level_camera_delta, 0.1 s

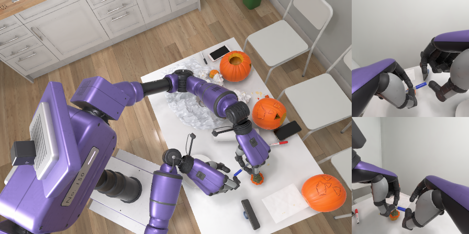R 66 1302 225, 62 78 13, 55 -32 -77, 14, tips 29 53 196, 30 111 198, 11 76 130, -18 70 115, -38 68 104. L 136 1335 266, -14 96 -24, -63 10 77, 0, tips 29 -65 196, 32 -92 199, 11 -79 109, -18 -76 97, -39 -73 88. Camera 1489, -16 91 40, 99 17 0

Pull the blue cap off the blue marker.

R516517511500502501499t500500500i500500500m500500500r500500500l501501500 L500500500500500500501t504486493i501509496m500500501r500499499l501500500
